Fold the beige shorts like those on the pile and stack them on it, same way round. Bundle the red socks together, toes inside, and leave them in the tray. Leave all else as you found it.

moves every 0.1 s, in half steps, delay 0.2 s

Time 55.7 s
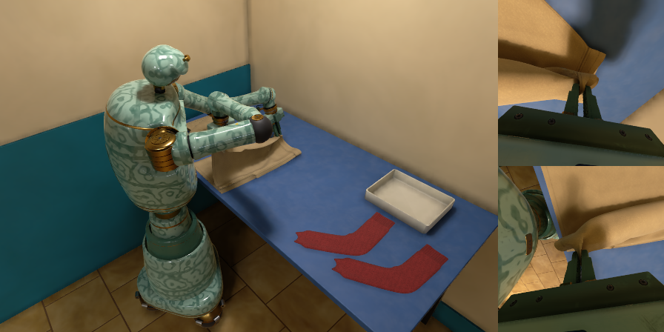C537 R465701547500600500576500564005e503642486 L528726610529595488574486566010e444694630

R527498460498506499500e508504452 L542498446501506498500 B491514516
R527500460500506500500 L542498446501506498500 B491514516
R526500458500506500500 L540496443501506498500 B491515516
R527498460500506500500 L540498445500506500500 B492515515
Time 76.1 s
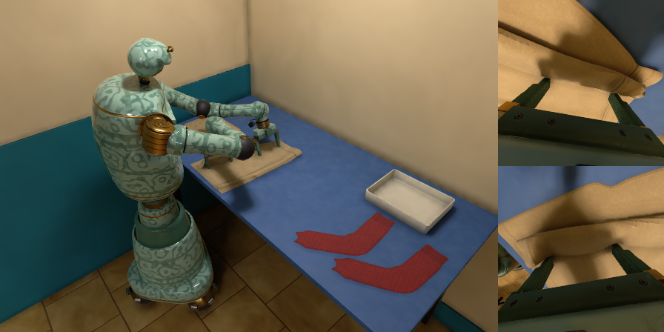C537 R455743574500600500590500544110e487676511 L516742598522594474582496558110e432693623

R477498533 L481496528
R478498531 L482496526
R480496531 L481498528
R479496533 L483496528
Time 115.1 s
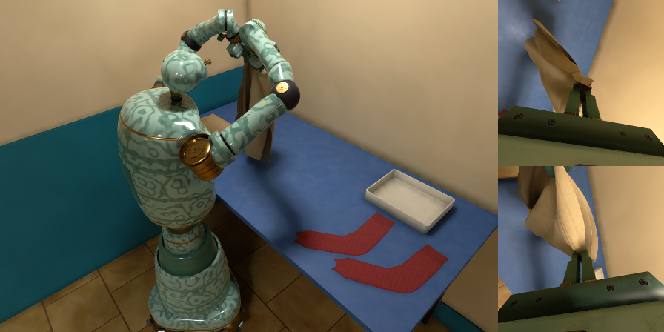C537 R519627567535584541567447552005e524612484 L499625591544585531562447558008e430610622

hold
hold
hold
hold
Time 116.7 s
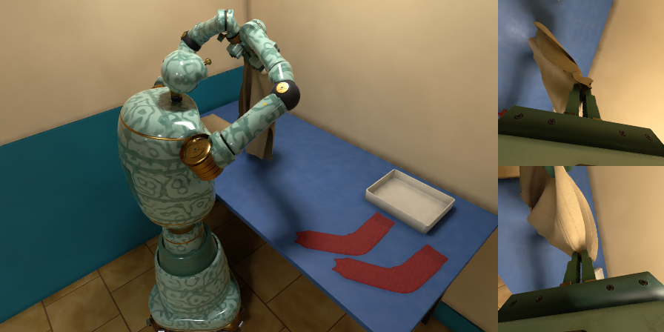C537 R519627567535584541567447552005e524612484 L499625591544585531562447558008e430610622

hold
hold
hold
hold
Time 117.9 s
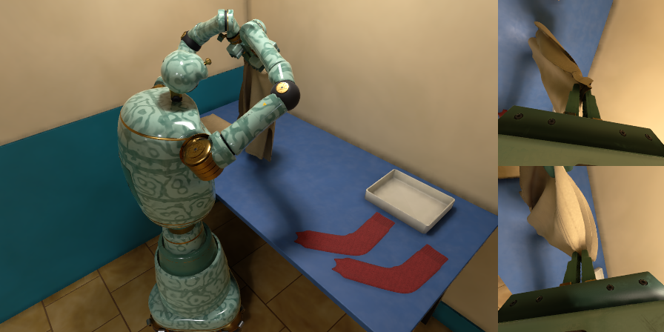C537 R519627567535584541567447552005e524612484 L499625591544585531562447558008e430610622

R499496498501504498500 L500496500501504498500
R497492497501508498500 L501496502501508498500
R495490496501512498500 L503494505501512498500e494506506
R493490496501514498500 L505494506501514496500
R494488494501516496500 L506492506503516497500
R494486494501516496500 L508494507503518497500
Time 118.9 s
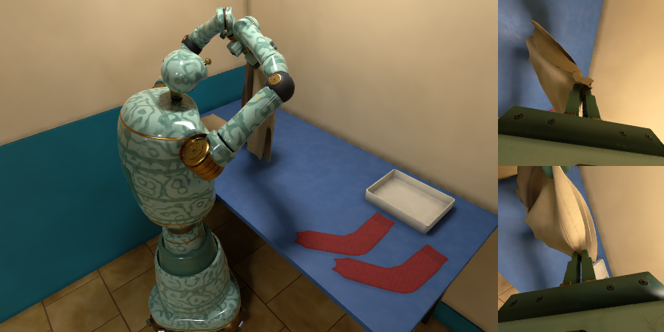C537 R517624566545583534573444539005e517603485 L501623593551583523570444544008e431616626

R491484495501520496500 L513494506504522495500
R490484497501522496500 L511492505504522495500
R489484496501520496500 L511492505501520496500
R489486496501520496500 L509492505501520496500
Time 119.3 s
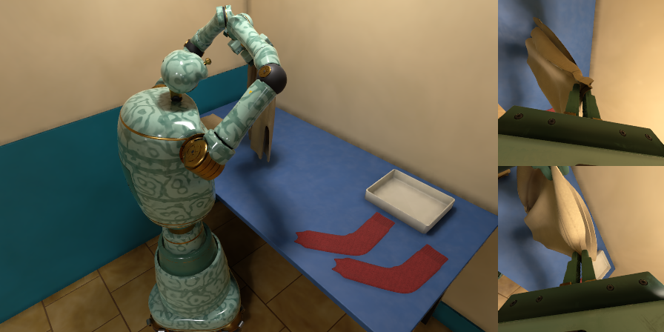C537 R516621565551582528577443529005e512598486 L504622594556581516575442534008e432620627

R491486495501518496500 L510494503501520496500
R492486498501518496500 L510494503501518496500
R492486498501516496500 L510494503503516497500
R492488500501514496500 L508494502503514497500
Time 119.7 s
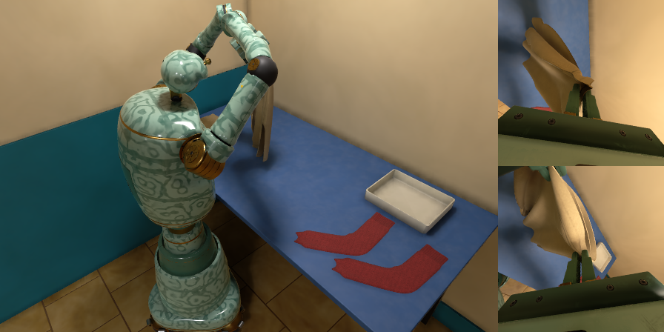C537 R514619565556580521578440517005e506594488 L506621596560580508577440522008e433625629

R492490498501512498500 L506494500501512498500
R494492498501512498500 L504494499501510498500
L502496499501508498500
hold
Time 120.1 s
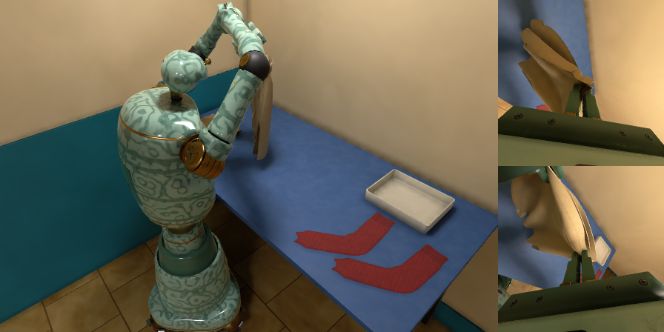C537 R512616565560579515579439508005e499590490 L508620596561579501578439513008e435628629

hold
hold
hold
hold
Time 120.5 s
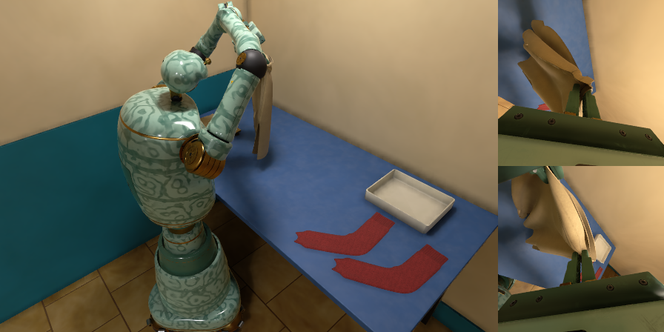C537 R512616565560578514579438506005e499590490 L508620596562578500578438511008e435628629

hold
L497498497
hold
hold
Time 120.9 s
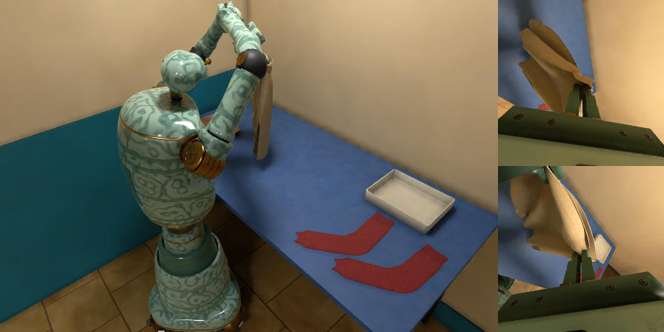C537 R512616565560578514579438506005e499590490 L508620596562578500578438511008e435628629

hold
hold
hold
hold
hold
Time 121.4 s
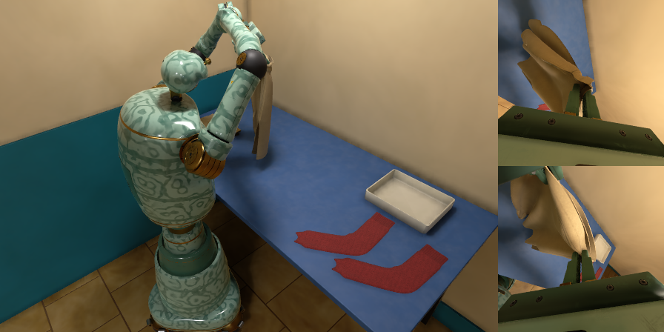C537 R512616565560579514579438506005e499590490 L508620596562578500578438511008e435628629

hold
hold
hold
hold
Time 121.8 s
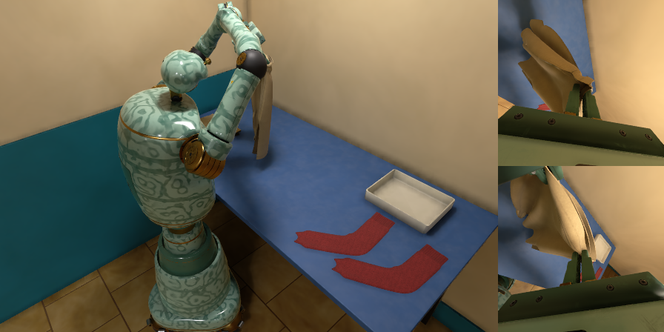C537 R512616565560579514579438506005e499590490 L508620596562578500578438511008e435628629

hold
hold
hold
hold
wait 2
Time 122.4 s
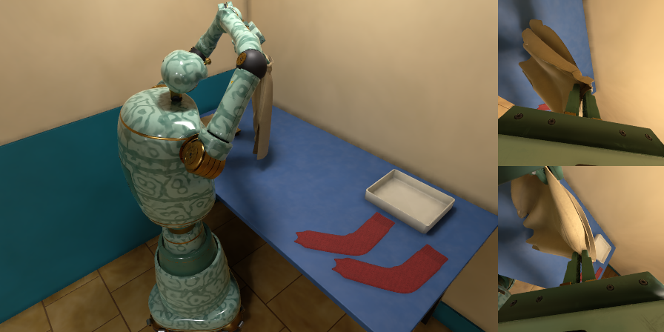C537 R512616565560579514579438506005e499590490 L508620596562578500578438511008e435628629

hold
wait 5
B499501503
B496502512
B492505525
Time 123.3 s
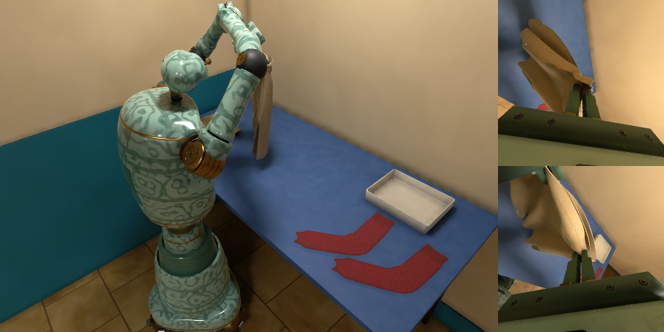C537 R512616565560579514579438506005e499590490 L508620596562578500578438511008e435628629

B487507538
L493496502 B483509550
B479511560
B476513568
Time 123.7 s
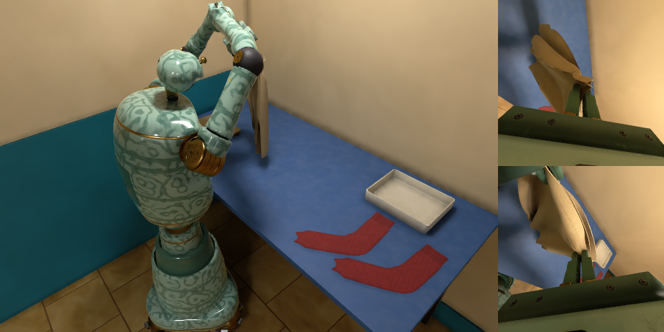C537 R502616573559579519578439513005e496590496 L495620603562579505577439517008e423628630

B474513574
B473514578
B472514579
B473514577
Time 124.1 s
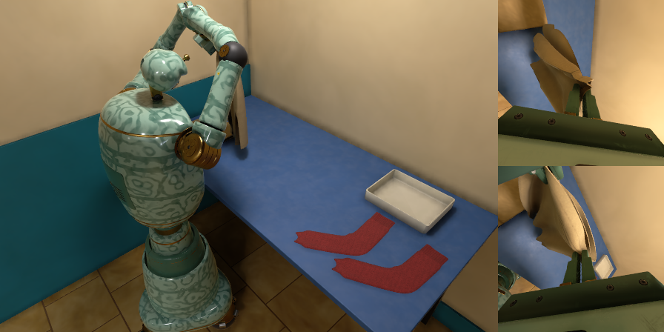C537 R473616588554579530574438528005e484590510 L461620617560578517572438532008e387628628

B475513573
B477512566
B480510557
B484509547
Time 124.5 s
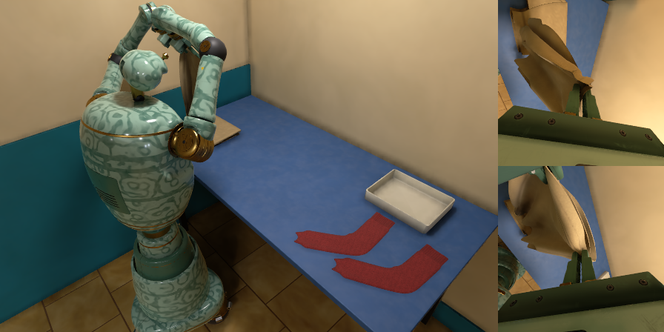C537 R440616597547578541566438543005e467590524 L422620622555578530563438547008e346628617

B489507535
B493504521
hold
hold
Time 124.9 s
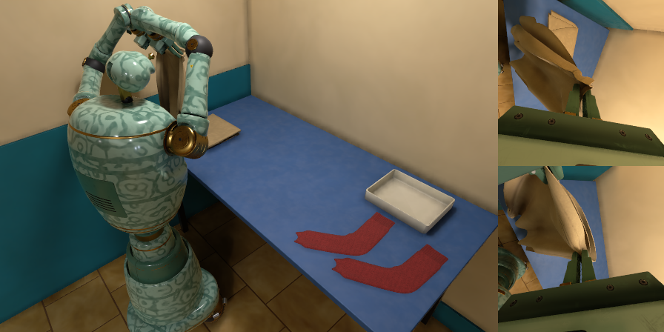C537 R420616599541578547560438551005e455590530 L399620622550578537557438554008e322628606

hold
L498498499500498500500
hold
L499498498
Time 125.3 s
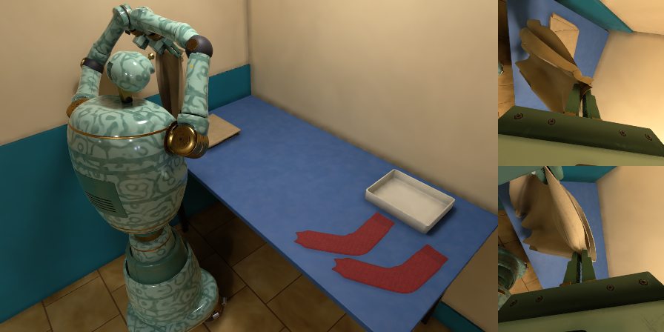C537 R420616599540579547560438552005e454590531 L399620622550579537556438555008e320628605

hold
hold
hold
hold
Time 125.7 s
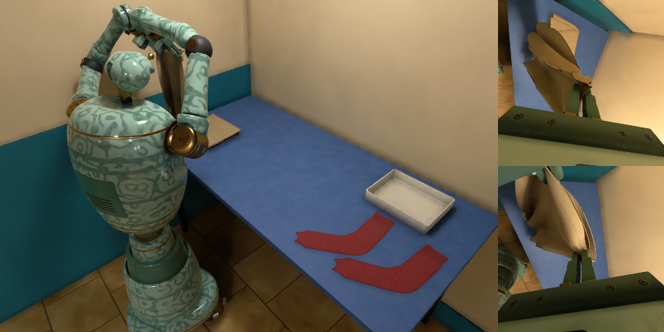C537 R420616599541578547560438552005e454590531 L399620622550579537556438555008e320628605

hold
hold
hold
hold
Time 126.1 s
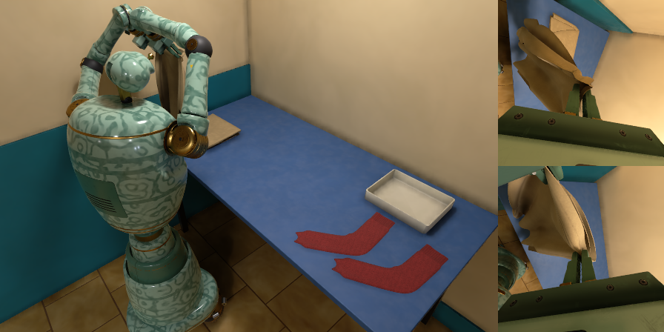C537 R420616599541578547560438552005e454590531 L398620622550579537556438555008e320628605

hold
hold
hold
hold
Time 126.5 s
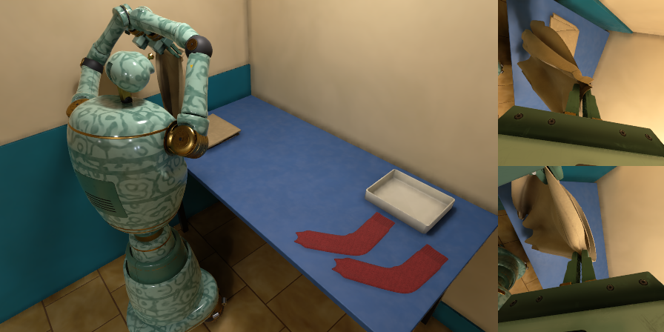C537 R420616599541578547560438552005e454590531 L398620622550578537556438555008e320628605

hold
hold
hold
hold
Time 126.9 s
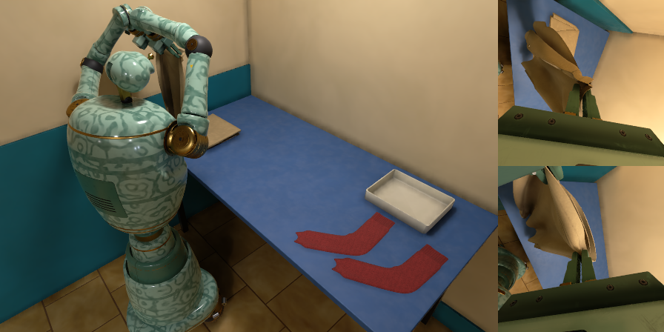C537 R420616599541578547560438552005e454590531 L398620622550578537556438555008e320628605

hold
hold
R504506501499500502500 L504504501499500502500
R508512502497500503500 L507512504497500503500
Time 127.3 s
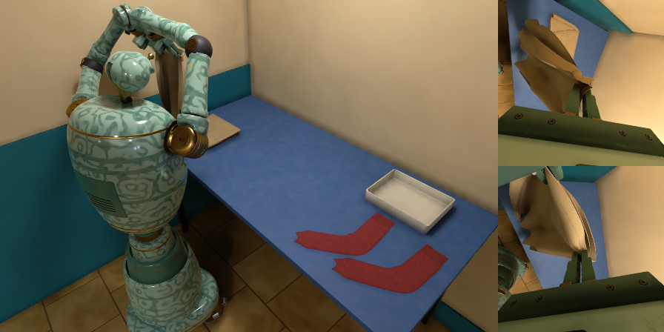C537 R420616599541578547560438552005e454590531 L398620622550579537556438555008e320628605

R513516506495500503500 L512516508497500503500
R515518507495500503500 L514516509497500503500
R514520509496500505500 L514518509496500505500
R514520509496500507500 L514520509494500505500
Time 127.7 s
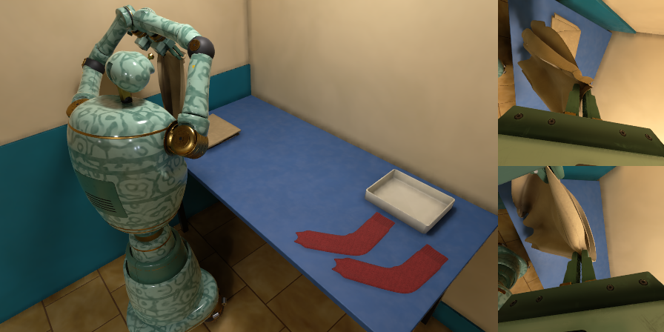C537 R422619600539580545561441553005e456591532 L400622623548580536558441556008e322629605

R516522509494500506500 L517520512494500505500
R519522512494500505500 L519520514494500506500
R521522515494500505500 L520518517496500507500
R523522515494500505500 L522518517496500505500
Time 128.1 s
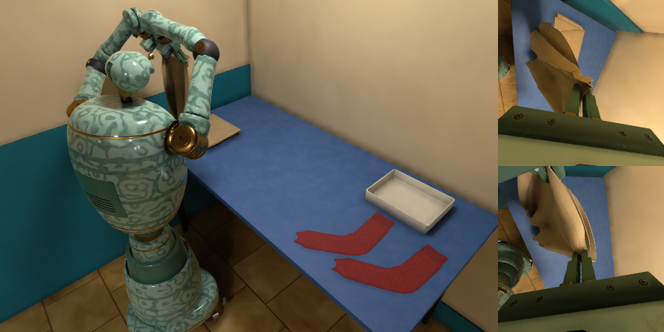C537 R425624602536584542563445555005e459594534 L404627626545583532560445558008e325630606

R522522517494500505500 L524518518496500505500
R523522520496500505500 L525518520494500505500
R525522520496498505500 L525516522494500505500
R527520521496498505500 L527516521496500505500
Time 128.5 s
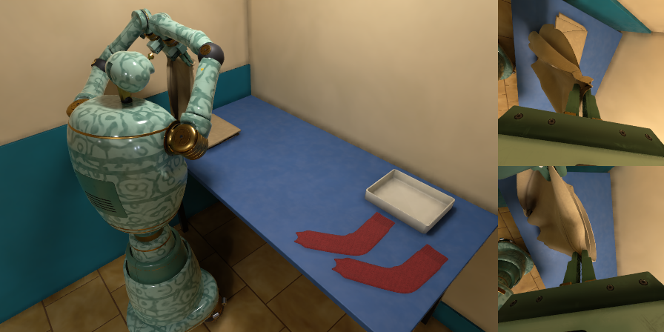C537 R430629606533586538565450557005e463598537 L409631630541586529563450560008e331631607

R527520521494500505500 L527514521496500505500
R527520521494500505500 L527514523496500505500
R525518522496500505500 L527516523496500505500
R525518522496500505500 L527516521496500505500
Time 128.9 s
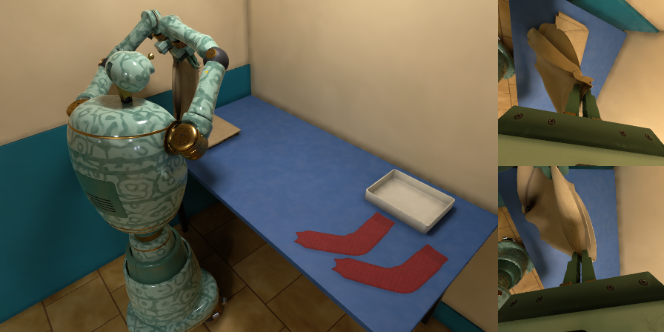C537 R436634612529589535567455559005e467604540 L415635635538589525565455562008e340632607

R527516521496500505500 L525514520497498503500
R526516518496500505500 L523512520497498503500
R524516518496500505500 L521510519497500503500
R522514517497500503500 L522510517497500503500
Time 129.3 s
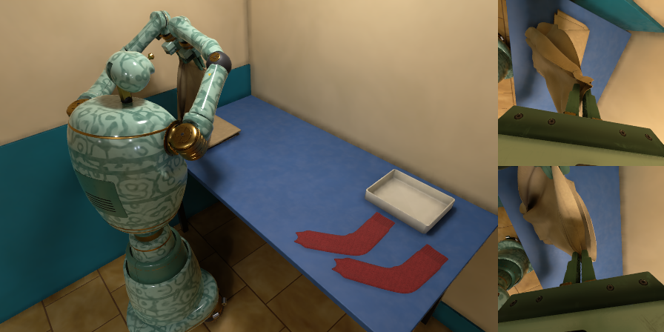C537 R441637616526591533568459561005e468608542 L420638640535591523566459563008e346632607

R520512517497500503500 L522510517497500503500
R520510517497500503500 L521508515497500503500
R519510514497500503500 L519506514499500504500
R517510514 L517506514499500504500
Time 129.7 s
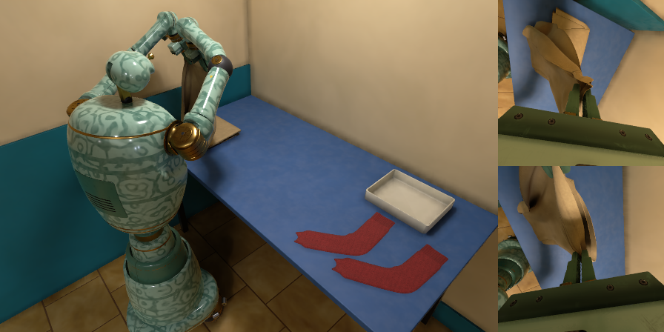C537 R446640620523593530569463562005e469612544 L425641644533592520567463564008e353632605

R515508511499500502500 L513506512
R512506510497498503500 L510504507499500502500
R507502504 L505502504
R502500501500500500500
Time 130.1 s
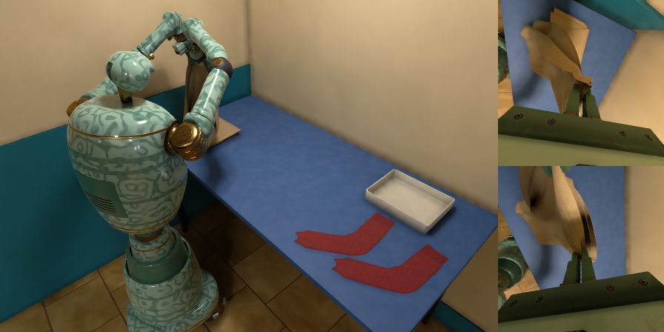C537 R450643623521593529570465562005e469614546 L428643647531593519568465564008e360631603

hold
hold
R499498498
L500498500
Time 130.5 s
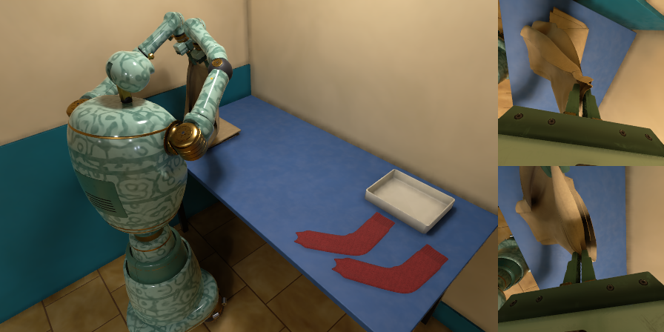C537 R450643624521594528570466563005e469615546 L429643647530593519568465564008e361630603

hold
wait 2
R495488494501500498500 L494488494499500498500
R490476491501500496500 L488480492499500496500
R483466486502500494500 L485470489502500494500
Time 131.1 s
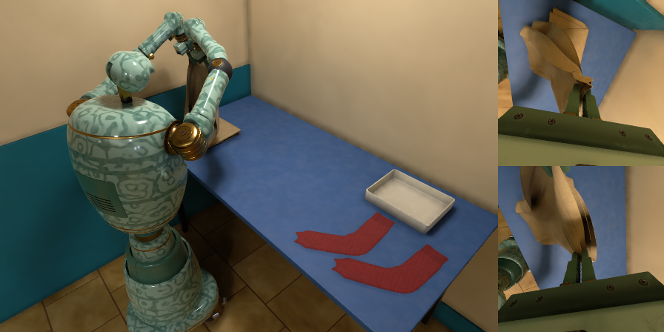C537 R450643624521594528570466563005e468615546 L429643647530593519568465564008e361630603

R481464486502502492500 L483468486502500494500
R482460484501502490500 L482464484502500492500
R481458482501500490500 L480464483500500492500
R477454480503500490500 L477462480501500490500
